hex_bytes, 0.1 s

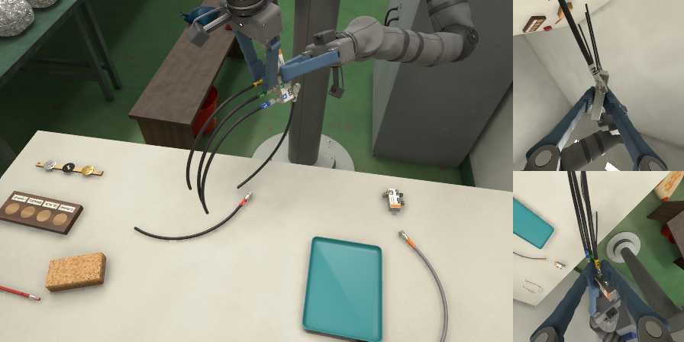R -1 437 568, 13 98 14, -66 -2 75, 10. L 32 448 595, -76 -14 -64, 61 -49 -62, 16. Camera 753, -3 78 62, 100 4 0

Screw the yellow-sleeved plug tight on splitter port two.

800800800800800800FFF800800800800800800FF7
